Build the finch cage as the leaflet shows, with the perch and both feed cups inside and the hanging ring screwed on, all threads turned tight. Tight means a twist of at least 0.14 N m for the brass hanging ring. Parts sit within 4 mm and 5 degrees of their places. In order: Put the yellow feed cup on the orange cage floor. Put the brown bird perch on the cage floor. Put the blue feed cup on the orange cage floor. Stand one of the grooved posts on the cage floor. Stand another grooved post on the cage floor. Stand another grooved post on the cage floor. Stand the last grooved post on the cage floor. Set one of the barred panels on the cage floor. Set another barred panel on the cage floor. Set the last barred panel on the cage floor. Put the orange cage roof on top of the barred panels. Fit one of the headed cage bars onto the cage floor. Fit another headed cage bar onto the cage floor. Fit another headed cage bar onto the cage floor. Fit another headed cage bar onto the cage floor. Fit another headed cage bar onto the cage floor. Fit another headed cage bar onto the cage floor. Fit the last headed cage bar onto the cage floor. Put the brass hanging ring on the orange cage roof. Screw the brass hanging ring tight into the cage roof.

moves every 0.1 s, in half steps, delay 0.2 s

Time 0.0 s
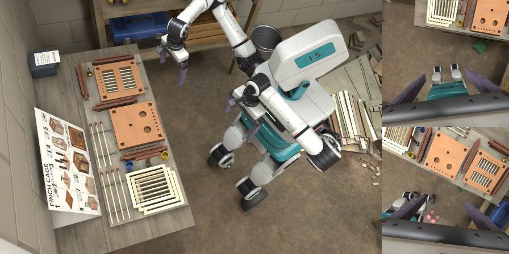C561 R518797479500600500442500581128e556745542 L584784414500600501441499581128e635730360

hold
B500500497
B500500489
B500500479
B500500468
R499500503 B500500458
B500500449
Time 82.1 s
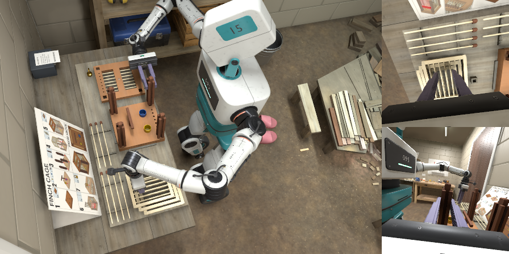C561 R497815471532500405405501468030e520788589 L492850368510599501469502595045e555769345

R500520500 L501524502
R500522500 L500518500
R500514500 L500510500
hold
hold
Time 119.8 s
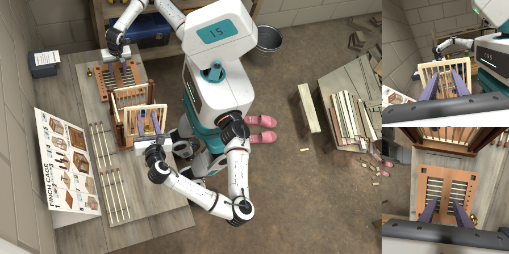C561 R455846507500600500405500469050e491773574 L493774415476523594597504524042e577777325

L483498531516494500500
L496522509
R502500499 L500520500
hold
hold
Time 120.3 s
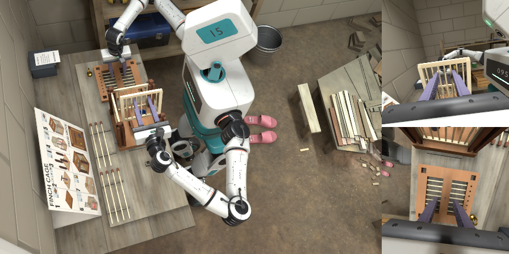C561 R455846507500600500405500469050e491773574 L489771425469509595595500531042e575777325

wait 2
L499506498
L499510498500498500500
L499516498
L500518500
L500518500
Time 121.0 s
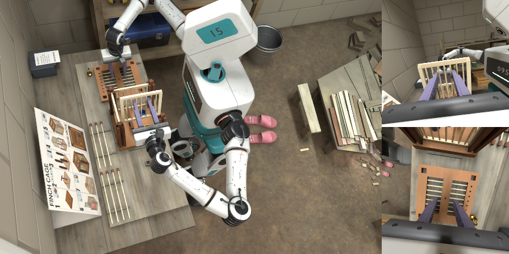C561 R455846507500600500405500469050e491773574 L489772425468509594595500532042e575778325

L500520500
L500520500
L500518500
L500516500
L500514500
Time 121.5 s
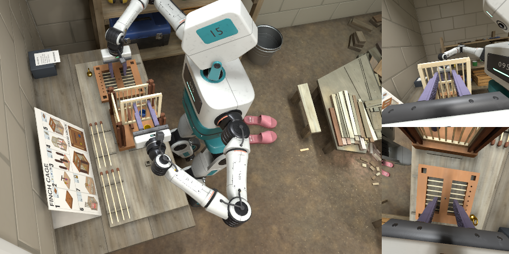C561 R455846507500600500405500469050e491773574 L489777425468509594595500532042e576780325

L500508500
L500504500
hold
hold
L500518500
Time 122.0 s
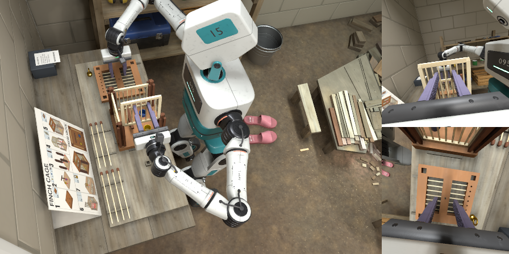C561 R455846507500600500405500469050e491773574 L489780425468509594595500532042e576781325

L500538500
L500556500
L500568500
L500574500
L500574500
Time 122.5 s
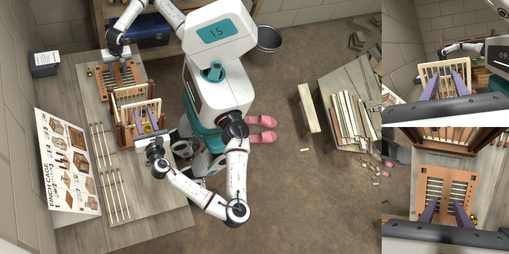C561 R455846507500600500405500469050e491773574 L489788425468509594595500532042e576783325

L500574500
R500502500 L500574500
R500514500 L500572500
R500528500 L500564500500500500500
R500536500 L500548500
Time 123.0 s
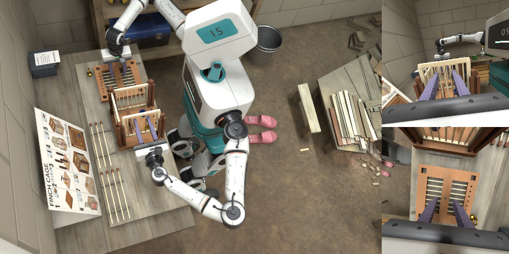C561 R455846507500600500405500469050e491773574 L489809425468509594595500532042e575791325

R500536500 L500532500
R501532502 L500522500e496502500
R500524500 L500518500e494502501
R500512500 L500510500e496498500
Le500500500
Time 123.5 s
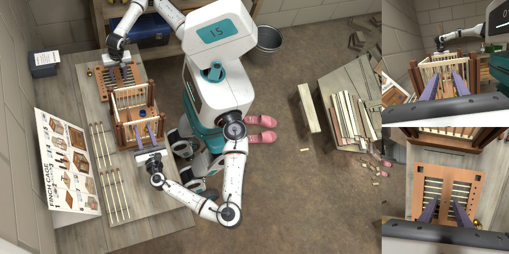C561 R455855507500600500405500469050e490775573 L489821425468508594595500532042e573795326

L500502500
R500500500
R500500500501500502460 L500502500500500500510
R500500500501500502460 L500502500500500500504
R500500500500500500460
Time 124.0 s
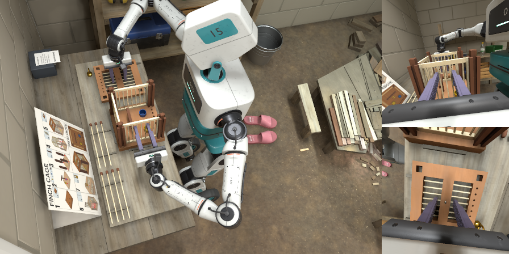C561 R455857507500600500405500469050e490776573 L489822425468508594595500532042e573795326

hold
hold
R498500501500500500468
hold
hold
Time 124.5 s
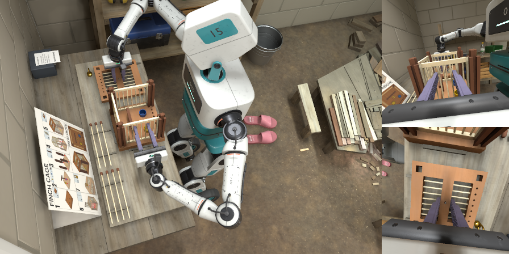C561 R455857507500600500405500469032e490776573 L489822425468508594595500532046e573795326

R500500500
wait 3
R500480500 L507498480
R500460500500498500500 L512498461497500499500
R497450499498490501500 L508502454486500496500
R495448503497480502500e511488507 L499510454474500492500
R493452508497470502500e517486513 L487516457468500489500
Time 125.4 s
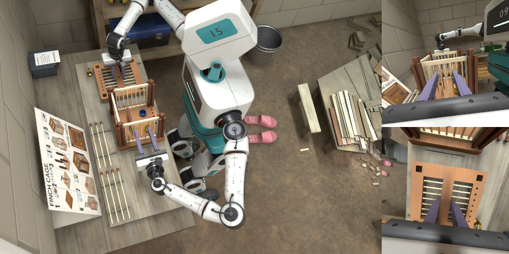C561 R455851507500600500406500467032e490775573 L490822419468511594595500532046e576794325

R492456509495464503500 L477518460467500487500
R491458508495464503500 L472520463467500487500
R491458508495464503500 L470522464464500486500
R491458508496464505500 L468522465464498486500
R491456505494464506500 L468522468465498488500
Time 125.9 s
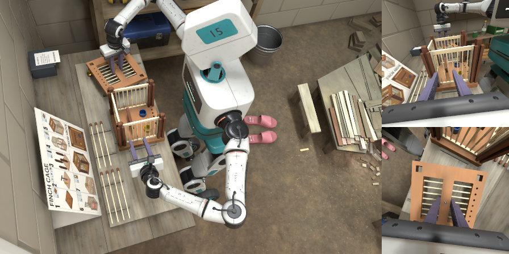C561 R453839510498600495420496440032e494773576 L485827408471542586595499532046e575786325

R492454502494462506500 L467522471465500488500
R493454500497462506500 L464522474465500488500e442458515
R493456495497464506500 L462522478465498488500e436456521
R492456493497464506500 L460522479465498488500e434456526
R495456491497464506500 L460522479465500488500
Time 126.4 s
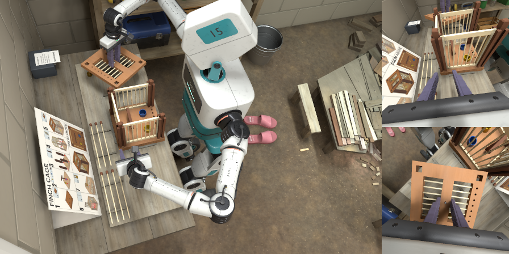C561 R451827510496599489447489416032e497773578 L475833400477571567594499533046e562777327

R496454489497464506500 L457520478465500488500
R498454485497462506500 L457518478465498488500
R500456479497462506500 L456518477465498488500
R502458476500464507500 L456520477465500488500
R503460473500464507500 L458520476465500488500
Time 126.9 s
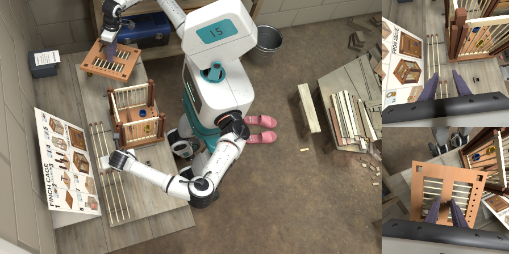C561 R450815507495599485481484403032e496770577 L464838394487591540594499534046e543766337

R504460470500464507500e491474484 L457520474465500488500
R506462471500464507500 L456520472464500491500
R509464467500464507500 L461526472464500491500
R509468464500464507500 L466528473466500490500
R510470462500464507500 L476530482477500492500
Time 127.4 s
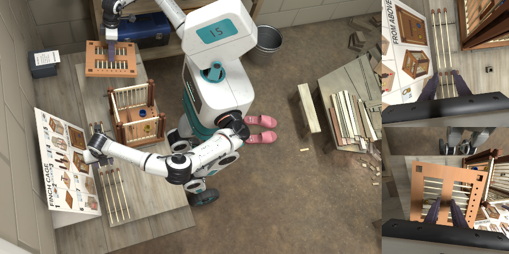C561 R451805499494598482518484403032e492764572 L452844387498600508594499534046e524762355

R512470461501464509500 L488528491486500496500
R515472459502464508500 L497518495493500500500
R517474458504462507500 L499506498
R519476457503462505500
R519478457503464505500
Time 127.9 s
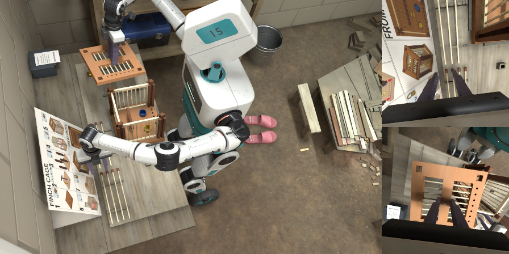C561 R454797489493598482552488415032e488759566 L447851384503600492594500535046e515765367

R519482457504464507500
R522484457504464507500e490476467
R523484456503464505500e491474464
R525484455505464504500
R527488454506464506500
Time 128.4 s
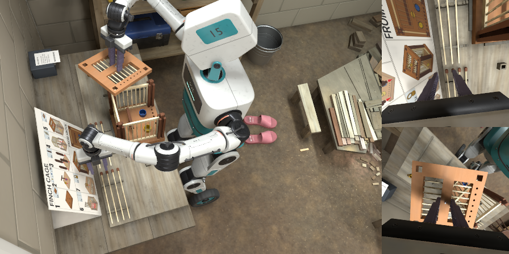C561 R460793476494598484579495439032e484753556 L447851384503600492594500535046e515765367

R527490454507464505500
R528492456506464503500
R530494455505464501500
R531496457507462500500
R531498457508462502500
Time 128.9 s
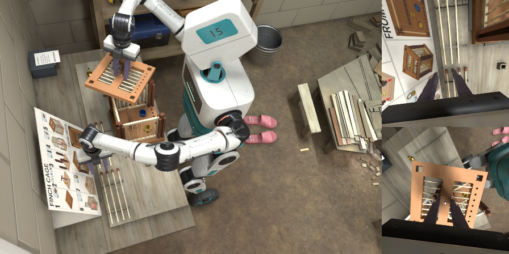C561 R467790464495599488595501470032e480748544 L447851384503600492594500535046e515765367

R532500456508464502500
R533502458507464500500
R534504459506464499500e496490449
R535510464508464498500e499492450
R531518470508466498500
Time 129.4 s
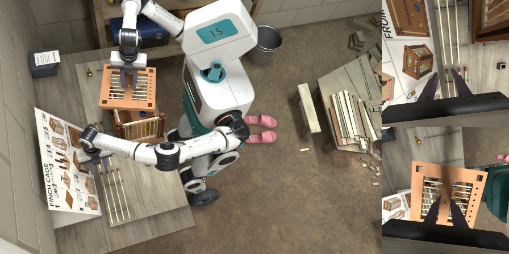C561 R476791452498600495600503506032e477745529 L447851384503600492594500535046e515765367

R525526476506470499500
R515530487503482498500
R506530494502494499500
R500520500
hold
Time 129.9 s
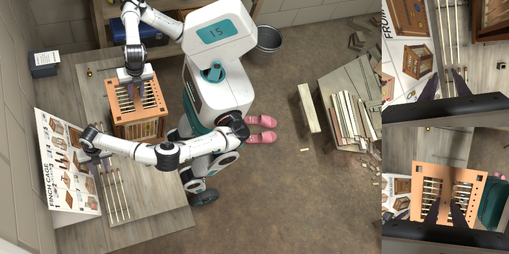C561 R482798445500600501595500531032e475746518 L447851384503600492594500535046e515765367

hold
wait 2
R501502502 L500500500500500500469
R503510501
R503514501
R500512500500498500500
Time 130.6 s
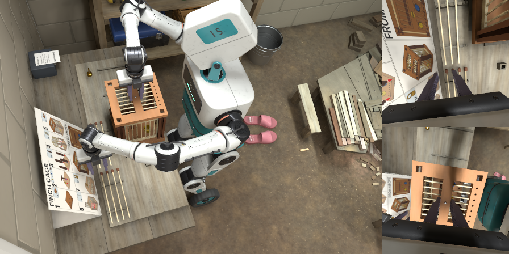C561 R482800445500600501595500531032e474747518 L447851384503600492594500535046e515765367

R500514500
R500516500 L501500502
R500518500 L502506503492502498500
R500516500 L504514502485504495500
R501508502 L502526503485504495500
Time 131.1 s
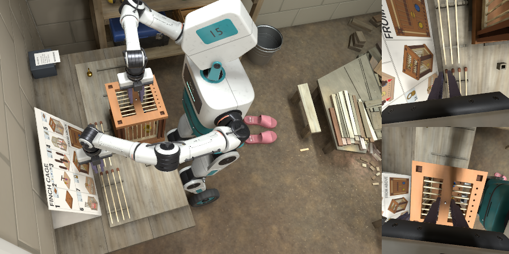C561 R482805445500600501595500532032e473749519 L447851384503600492594500535015e515765367

L501534502491504496500
R500500500500500500500 L503532501
L500524500
L500520500498500501500
L500518500
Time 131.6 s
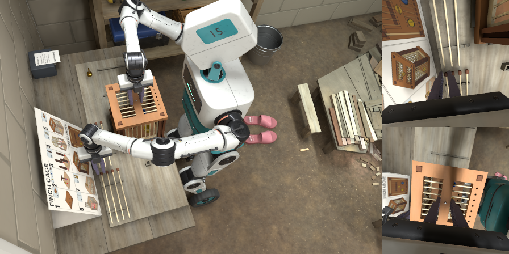C561 R482807445500600500595500532032e473750519 L448858384506598482595500532015e511769372

hold
hold
L498500501
hold
R500502500500500500512 L500500500500500500485
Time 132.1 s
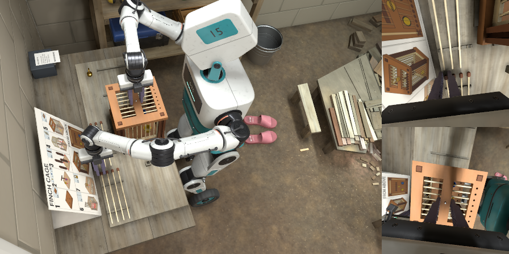C561 R482807445500600500595500532032e473750519 L448861384506598481595500532015e511770372

hold
L500500500
hold
hold
hold
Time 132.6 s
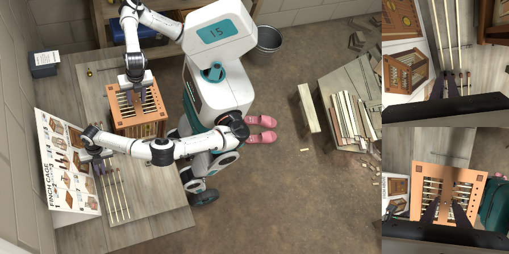C561 R482807445500600500595500532044e473750519 L448861384506598481595500532010e511770373

R497480499 L500482500
R490462499 L500460500503500501500
R467460496 L505440504510500501500
R439470491 L509428508518500503500
R414482487497502499500e497502488 L514414513525498504500
R401492485e497506483 L522402517530498504500
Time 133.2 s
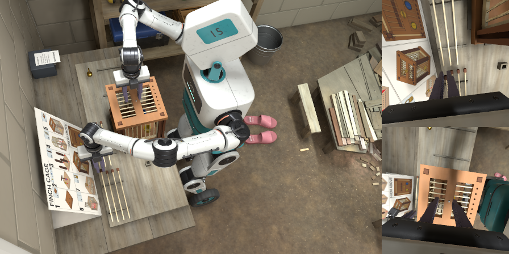C561 R477800445500600500595500532044e473749518 L449851385505599486595500532010e513766370

R399500485 L524396521531500505500
R399510485497500502500 L527398523531500505500
R400526486 L528398525532500503500e544470465
R408544489497500502500 L530398529532500503500e543472470
R427566494496500500500 L532400532532500503500
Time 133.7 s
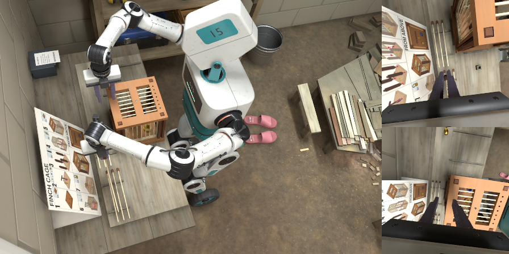C561 R450800441501600498595499531044e472752512 L455824390499599514595496532010e525756357

R445584502 L534402536533502504500
R460596507 L536402539533504504500
R473600509498500501500 L538402542531506505500
R478602510 L539404544532508507500
R476600511497500499500 L541406548532510507500
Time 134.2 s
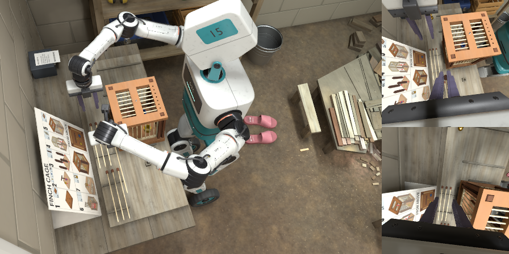C561 R434821441502600496595499531044e468763509 L464796400496590543596491528010e536750349

R479594508 L543408551534510506500
R481586507497498502500 L544410556534510506500
R489566504 L547414561533508509500
R495544503 L549416564533508509500
R498520501500500500500 L550420566535508508500e526502485
